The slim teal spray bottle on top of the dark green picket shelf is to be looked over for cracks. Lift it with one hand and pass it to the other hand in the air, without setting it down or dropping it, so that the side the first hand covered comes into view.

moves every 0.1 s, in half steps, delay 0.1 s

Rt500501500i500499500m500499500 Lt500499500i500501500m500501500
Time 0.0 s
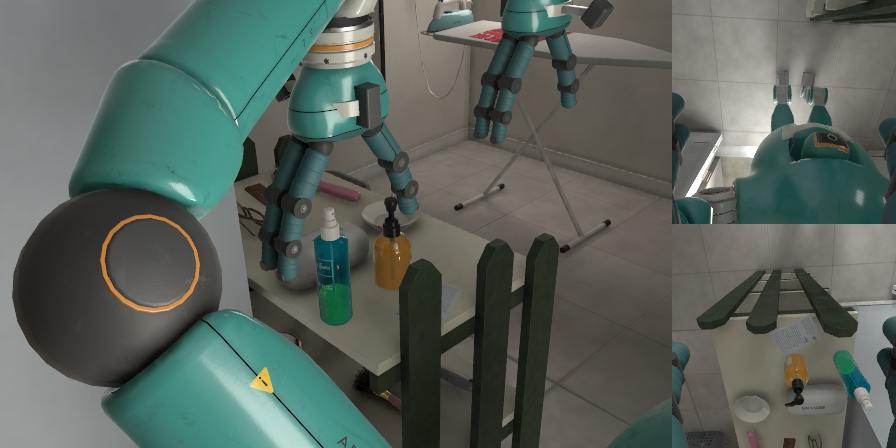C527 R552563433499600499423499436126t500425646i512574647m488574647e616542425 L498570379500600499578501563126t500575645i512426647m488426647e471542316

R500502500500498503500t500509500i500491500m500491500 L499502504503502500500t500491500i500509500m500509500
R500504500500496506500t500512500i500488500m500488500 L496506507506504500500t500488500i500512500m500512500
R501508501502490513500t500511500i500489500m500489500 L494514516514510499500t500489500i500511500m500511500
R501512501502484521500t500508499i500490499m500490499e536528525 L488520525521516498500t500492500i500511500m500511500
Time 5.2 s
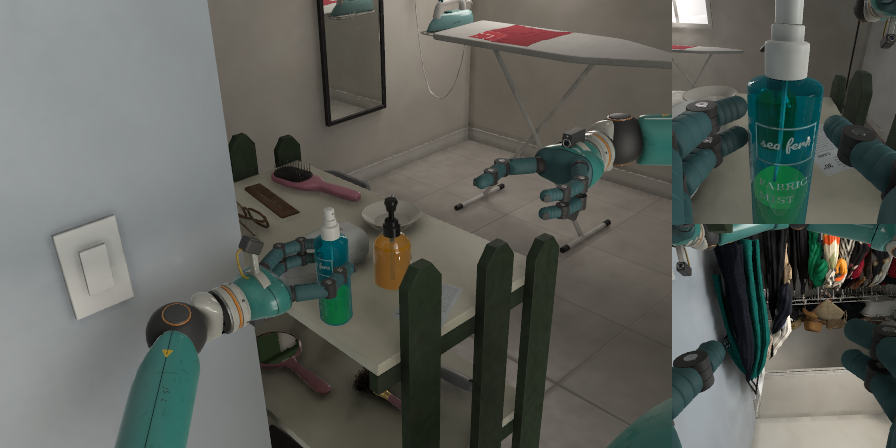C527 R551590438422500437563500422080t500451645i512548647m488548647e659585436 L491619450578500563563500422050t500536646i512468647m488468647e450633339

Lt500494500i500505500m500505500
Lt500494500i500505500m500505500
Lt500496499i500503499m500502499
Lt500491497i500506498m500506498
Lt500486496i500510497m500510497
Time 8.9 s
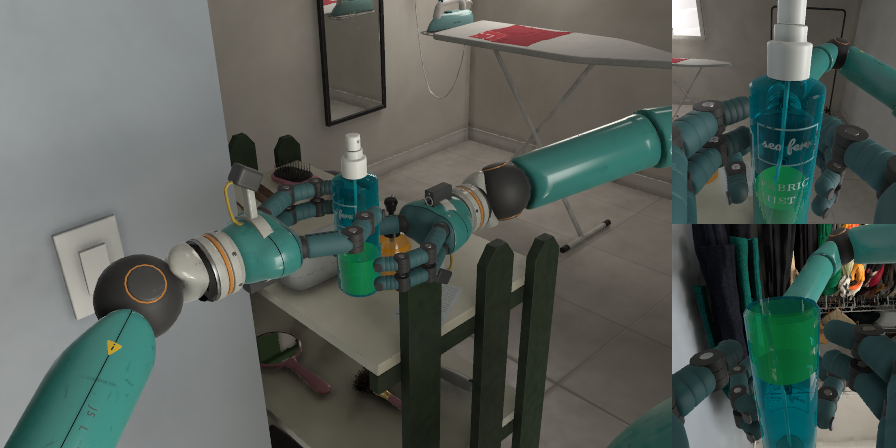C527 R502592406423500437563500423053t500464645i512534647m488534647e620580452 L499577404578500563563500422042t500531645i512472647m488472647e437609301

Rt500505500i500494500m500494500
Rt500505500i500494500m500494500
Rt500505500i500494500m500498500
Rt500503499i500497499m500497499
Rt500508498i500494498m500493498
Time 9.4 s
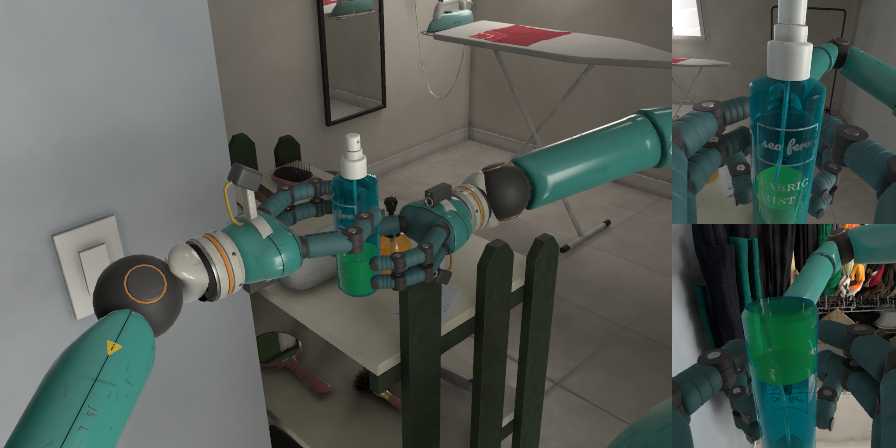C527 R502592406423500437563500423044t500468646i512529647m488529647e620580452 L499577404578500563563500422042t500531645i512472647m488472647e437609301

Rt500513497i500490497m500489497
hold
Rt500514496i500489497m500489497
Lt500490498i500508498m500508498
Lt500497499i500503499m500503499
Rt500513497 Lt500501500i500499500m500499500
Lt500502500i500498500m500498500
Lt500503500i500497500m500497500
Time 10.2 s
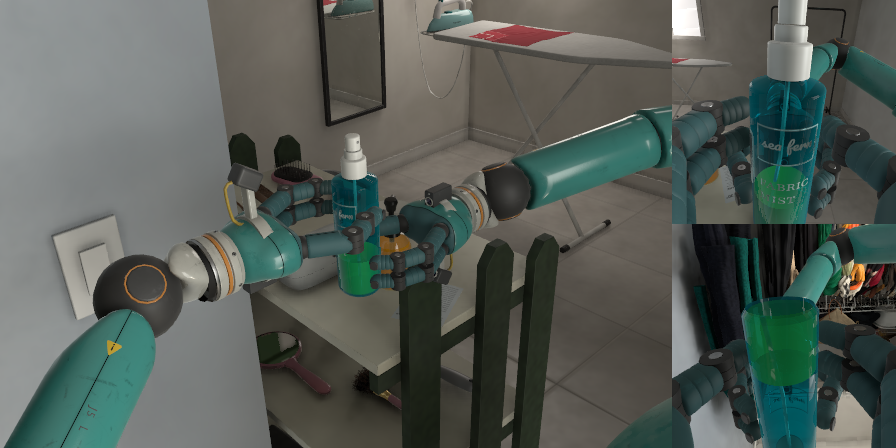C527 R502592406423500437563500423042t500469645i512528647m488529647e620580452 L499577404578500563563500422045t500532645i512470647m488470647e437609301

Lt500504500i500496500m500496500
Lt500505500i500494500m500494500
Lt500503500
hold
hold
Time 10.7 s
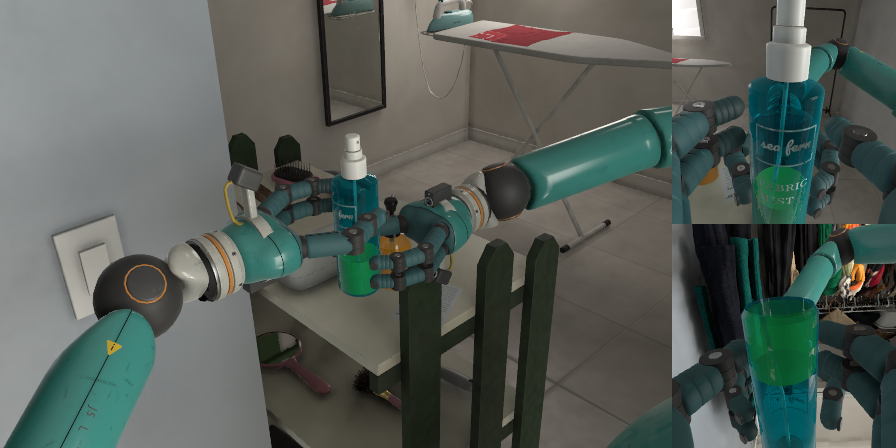C527 R502593406422500437563500422042t500469645i512528647m488528646e620580452 L499577404578500563563500422055t500537645i512465647m488465647e437609301

L499500499t500504500i500496500m500496500
L491500492t500512500i500488500m500488500
L479500481t500516500i500484500m500484500e500498476
Re498492496 L460500466e503500459
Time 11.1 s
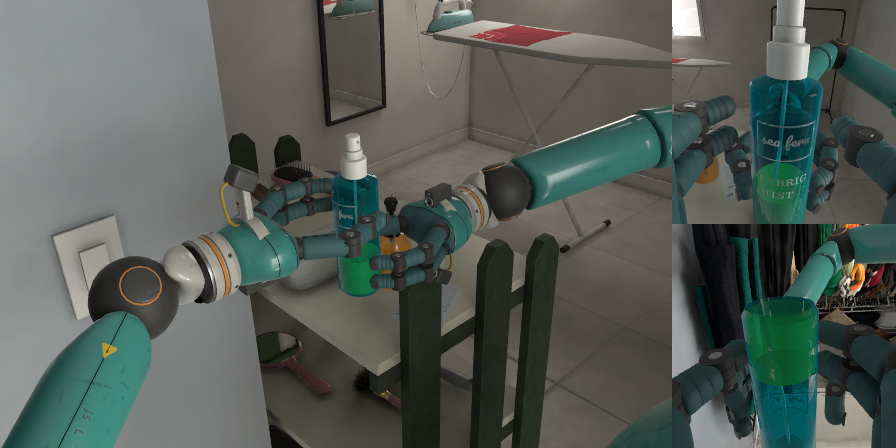C527 R502593406422500437563500422042t500469645i512528647m488528646e620580452 L498577403578500563563500422070t500544646i512457647m488457647e437609300

L443500453e505504447
L432500440
L427500438
L430500441
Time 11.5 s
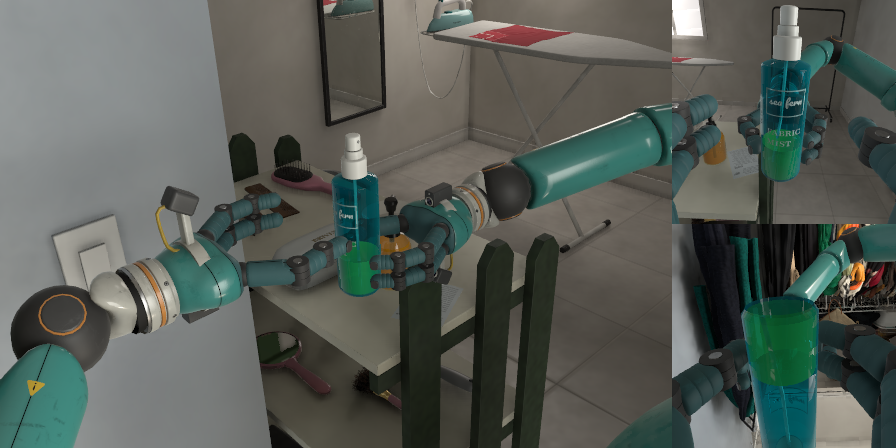C527 R502592406423500437563500423042t500469645i512528647m488528646e620579451 L485577392577500564564500423089t500553645i512448647m488448647e438610289

L438500446
L455500461e509494467
L472500477
L487500491
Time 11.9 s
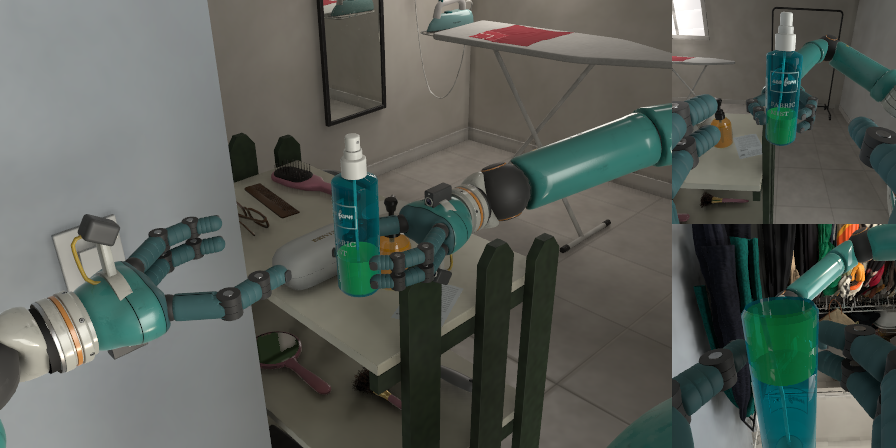C527 R502593406422500437563500422042t500469645i512528647m488528646e620579451 L472577382577500564564500423089t500554645i512448647m488448647e440610279

hold
hold
hold
hold
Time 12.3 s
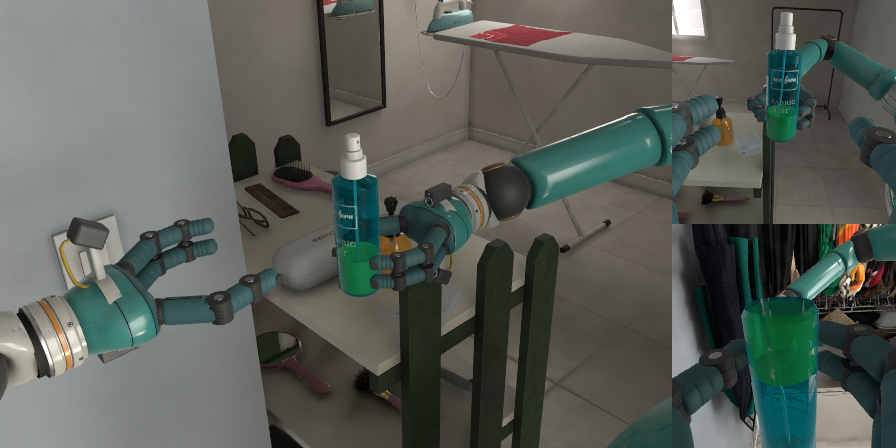C527 R502592406422500437563500422042t500469645i512528646m488528646e620579451 L471577381577500563563500423089t500554645i512448647m488448647e440609278

hold
hold
hold
hold
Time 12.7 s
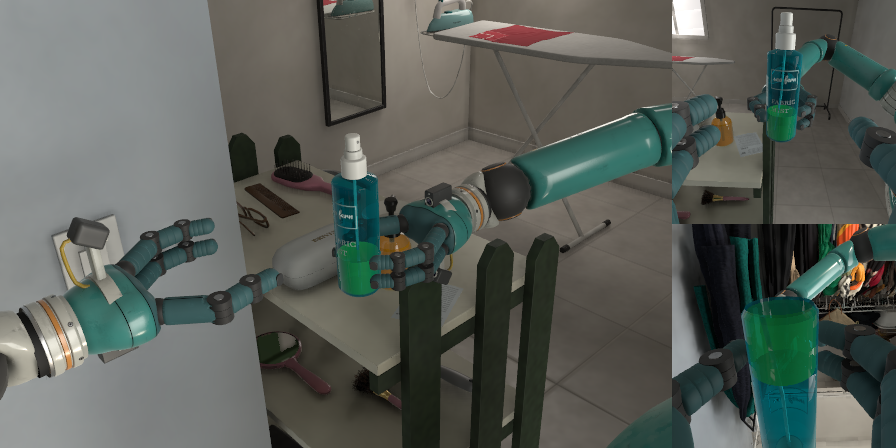C527 R502592406422500437563500422042t500469645i512528647m488528646e620579451 L471577381577500563563500423089t500554645i512448647m488448647e440610278

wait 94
Rt500514496i500490498m500490498
hold
hold
hold
hold
hold
hold
hold
hold
hold
hold
hold
hold
hold
hold
hold
hold
hold
hold
hold
hold
hold
hold
hold
hold
hold
hold
hold
hold
hold
hold
hold
hold
hold
hold
hold
hold
hold
hold
hold
hold
hold
hold
hold
hold
hold
hold
hold
hold
hold
done
